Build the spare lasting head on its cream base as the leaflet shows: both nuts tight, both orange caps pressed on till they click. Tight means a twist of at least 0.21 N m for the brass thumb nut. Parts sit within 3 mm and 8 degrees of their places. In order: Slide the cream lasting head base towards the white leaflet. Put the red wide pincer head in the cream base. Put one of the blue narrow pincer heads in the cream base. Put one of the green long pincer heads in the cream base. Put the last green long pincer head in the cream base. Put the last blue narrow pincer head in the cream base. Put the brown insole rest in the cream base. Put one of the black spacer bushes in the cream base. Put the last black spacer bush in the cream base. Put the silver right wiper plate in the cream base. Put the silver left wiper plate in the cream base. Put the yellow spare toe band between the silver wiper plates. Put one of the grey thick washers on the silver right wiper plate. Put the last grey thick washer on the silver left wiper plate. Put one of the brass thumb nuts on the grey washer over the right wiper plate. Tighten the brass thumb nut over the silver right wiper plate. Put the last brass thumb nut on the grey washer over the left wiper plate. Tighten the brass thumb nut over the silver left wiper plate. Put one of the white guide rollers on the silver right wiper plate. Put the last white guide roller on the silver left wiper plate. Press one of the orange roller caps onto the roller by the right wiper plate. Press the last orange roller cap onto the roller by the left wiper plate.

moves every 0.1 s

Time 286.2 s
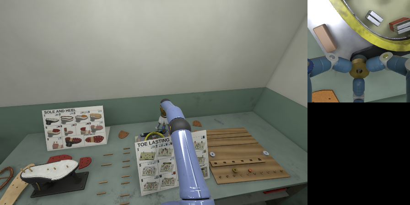C533 R522681423500600500430500571024t500480631i518509631m483510631e529597345

R500499500500558500500
R500499500500559500500
R500499500500558500500m506496496
R500499500499558500500t500505497i492498496
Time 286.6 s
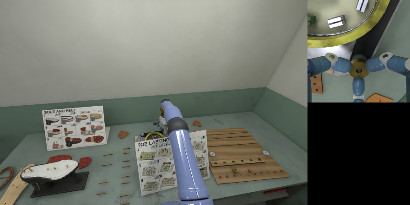C533 R522681423499600500506500600024t500480631i518509631m483509631e527597345

R500499501499559500500
R500499501500559499500
R500499501500558499500
R500499501500558500500
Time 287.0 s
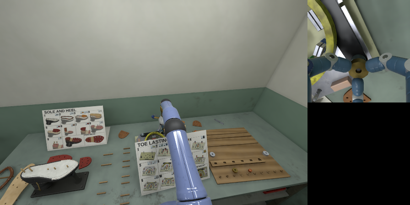C533 R522681423500600500572500570024t500480631i517509631m482509631e524597345

R500499501500559500500
R500499500500558499500
R500499500500559499500t500505496i494497496m508498496
R501499501500558500500
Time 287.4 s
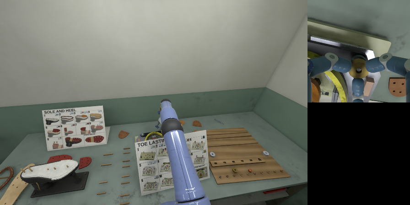C533 R522681423500600501599500483024t500480631i517510631m482509631e521597344

R501499501500558500500
R501499501500559499500
R501500500500558499500
R501500500500556500500i495498497m506496496
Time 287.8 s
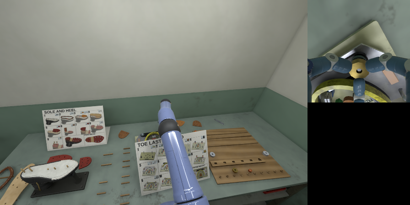C533 R522680423500600501553501415024t500481630i517509631m482511632e518598344

R501500500499539500500t500502499i498499499m502498499
R501500500499517500500t500499500i500501500m499500500
Ri501501500
Rt500497500i502501500m498501500
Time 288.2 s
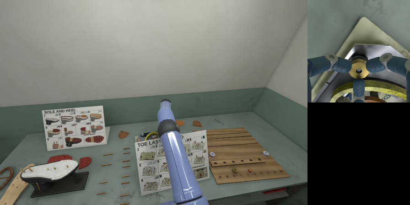C533 R522680423500600500530500405026t500480630i518510631m481511632e518599344

Rt500497500i503501500m498501500
Rt500496500i503501500m497502500
Ri502501500
Rt500498501
Ri502501501
